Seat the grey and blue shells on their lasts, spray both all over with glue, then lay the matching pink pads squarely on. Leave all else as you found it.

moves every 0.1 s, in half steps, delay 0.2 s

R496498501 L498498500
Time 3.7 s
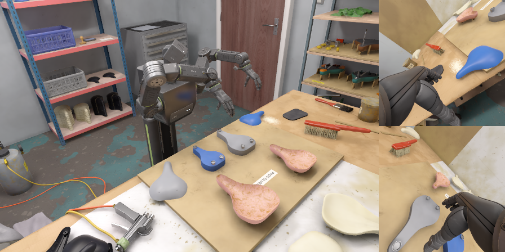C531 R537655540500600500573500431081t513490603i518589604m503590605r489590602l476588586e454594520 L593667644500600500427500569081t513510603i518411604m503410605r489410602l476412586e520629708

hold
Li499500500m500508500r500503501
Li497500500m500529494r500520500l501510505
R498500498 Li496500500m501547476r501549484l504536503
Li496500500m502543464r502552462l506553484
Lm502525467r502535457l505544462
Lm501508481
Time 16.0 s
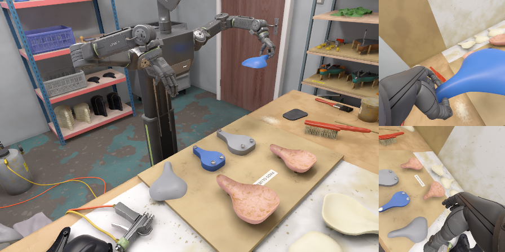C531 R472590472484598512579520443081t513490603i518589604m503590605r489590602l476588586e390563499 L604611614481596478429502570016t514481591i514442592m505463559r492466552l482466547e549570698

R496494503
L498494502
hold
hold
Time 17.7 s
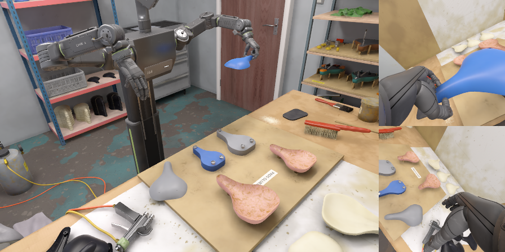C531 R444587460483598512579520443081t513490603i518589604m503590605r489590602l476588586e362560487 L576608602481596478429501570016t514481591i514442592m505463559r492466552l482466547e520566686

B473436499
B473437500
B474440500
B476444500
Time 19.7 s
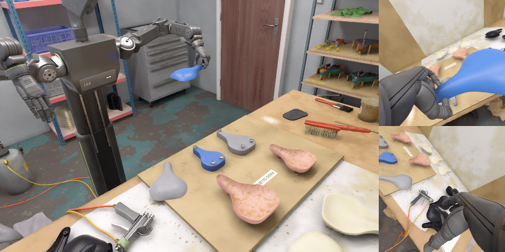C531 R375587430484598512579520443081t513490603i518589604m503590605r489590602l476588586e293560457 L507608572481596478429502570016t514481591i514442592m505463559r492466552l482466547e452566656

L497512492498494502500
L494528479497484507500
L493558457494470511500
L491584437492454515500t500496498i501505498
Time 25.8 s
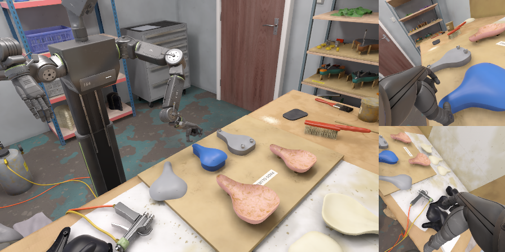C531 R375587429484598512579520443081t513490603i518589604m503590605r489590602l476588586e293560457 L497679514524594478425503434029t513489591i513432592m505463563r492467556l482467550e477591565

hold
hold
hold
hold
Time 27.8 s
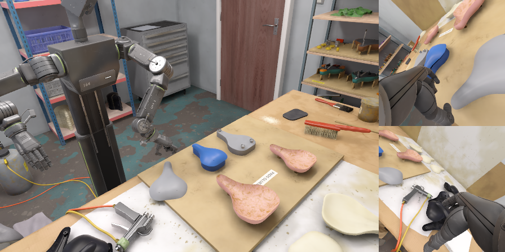C531 R363632421506600507577499436081t513490603i518589604m503590605r489590602l476588586e276590469 L461686493500600505401501489032t513491591i513430592m505463563r492467556l482467550e461595542

hold
hold
hold
R501498504
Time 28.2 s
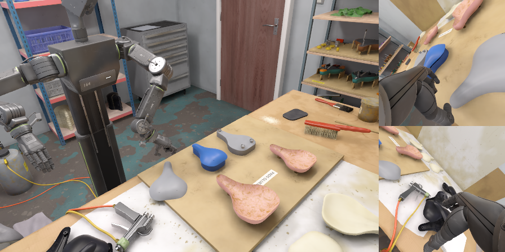C531 R365635421503600497578496437081t513490603i518589604m503590605r489590602l476588586e277588468 L461686492501600506400501490032t513491591i513430592m505463563r492467556l482467550e460595541

hold
L501498504
L503498506
hold
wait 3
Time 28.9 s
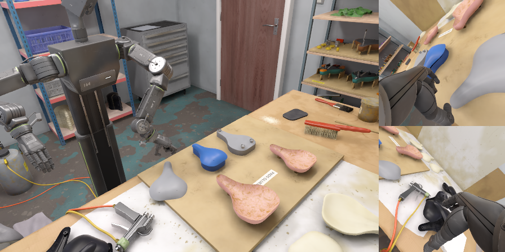C531 R365635422503600497578496437081t513490603i518589604m503590605r489590602l476588586e277588468 L461686492501600505400501490032t513491591i513430592m505463563r492467556l482467550e460595542

L500514502500502498500
L500530502
L500556502e476540492
L500572502e468554489
L498574500
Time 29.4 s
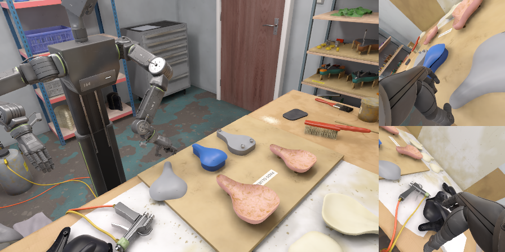C531 R365635422503600497578496437081t513490603i518589604m503590605r489590602l476588586e277588468 L461688492501600506400502491032t513491591i513430592m505463563r492467556l482467550e459596542

L498566502
L498548502e478550504
L500530502e489538510
hold
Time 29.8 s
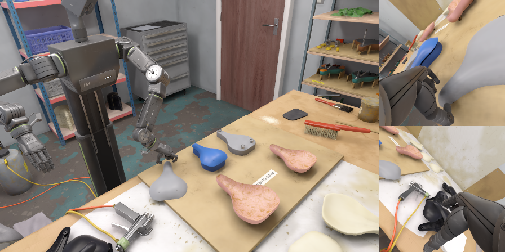C531 R365635421503600497578496437081t513490603i518589604m503590605r489590602l476588586e277588468 L461699492502600506400502491032t513491591i513430592m505463563r492467556l482467550e455605540

L501510504
hold
hold
Lm500500502
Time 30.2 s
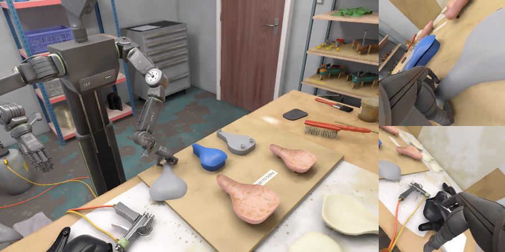C531 R364635422503600497578496437081t513490603i518589604m503590605r489590602l476588586e277588468 L461702492502600505400502491031t513491591i513430592m505463561r492467556l482467550e454609541

hold
Lt500495500i500505500
hold
Lt501495500m500500501
Lt501495500i501505500
L499508504t501495500i500505500m500500502
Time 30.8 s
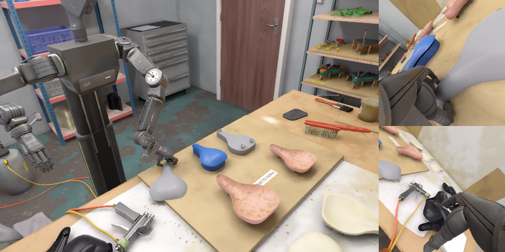C531 R365635422503600497578496437081t513490603i518589604m503590605r489590602l476588586e277588468 L461702492501600505400502491028t512489591i513433592m505463561r492467556l482467550e454609542

hold
Lt501501500i501505500
Li501505500
Li500501500
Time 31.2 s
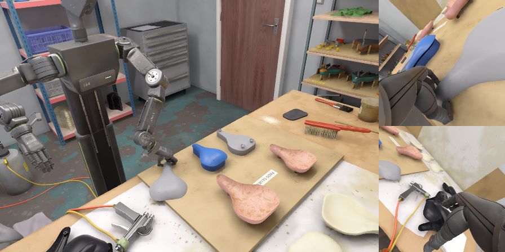C531 R365635422503600497578496437081t513490603i518589604m503590605r489590602l476588586e277588468 L461702492502600505400502491023t513486590i514438591m505463560r492467556l482467550e454609542

Lt500496500i500503499m500500501r500499499
L499506504r500499498l500500499
L499502504t501495500i501504499m500499500
L501496504r500500498l500499498
L501488504
L501472504496500499500
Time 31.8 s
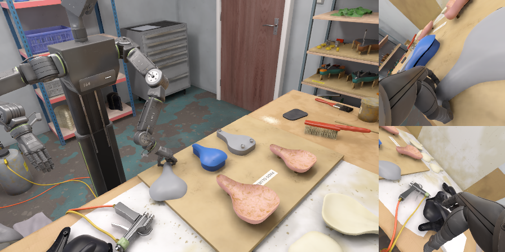C531 R365635422503600497578496437081t513490603i518589604m503590605r489590602l476588586e277588468 L461702492502600505400502491021t513485591i514440591m505463560r492466554l482467549e454609542

L501454504488500498500t500496499i500506499m500501500
L499434504477500498500
L499414504465500498500e556434531
L499412504461500498500e555436536
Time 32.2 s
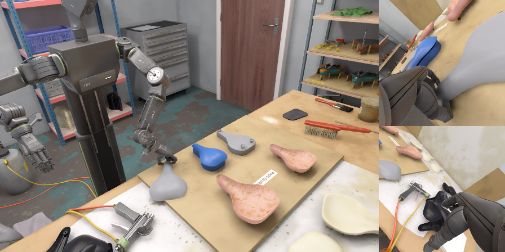C531 R365635421503600497578496437081t513490603i518589604m503590605r489590602l476588586e277588468 L461700492502600504400502491020t513484591i514440591m505463560r492466553l482467548e456606542

L499424504463500498500e544446531
L501446504473500498500
L501468504
hold
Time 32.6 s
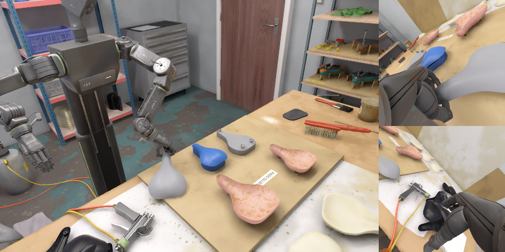C531 R365635422503600497578496437081t513490603i518589604m503590605r489590602l476588586e277588468 L461687492503599485400502491020t513484591i514441592m505463559r492466553l482466548e465597547

hold
hold
hold
L512494510496496503500
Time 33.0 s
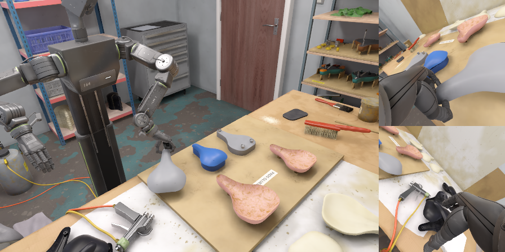C531 R365635421503600497578496437081t513490603i518589604m503590605r489590602l476588586e277588468 L461683491504598478400502491020t513484591i514441592m505463559r492466553l482466548e467594549

L528490522495492505500
L557480539492486512500
L583472557490480516500e551468573
L607466573489474518500e559458598
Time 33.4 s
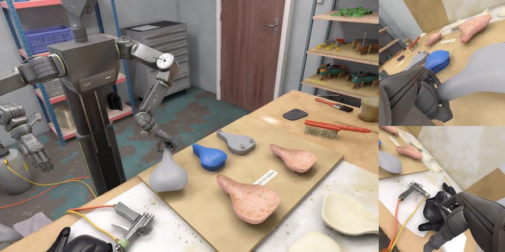C531 R365635421503600497578496437081t513490603i518589604m503590605r489590602l476588586e277588468 L464682493503597477401500488020t513484591i514441592m505463559r492466553l482466548e468594551

L622462585489468518500e558460614
L629466594490466516500e549486626
L630472600492466512500e539494627
L629480606495466505500e528492609
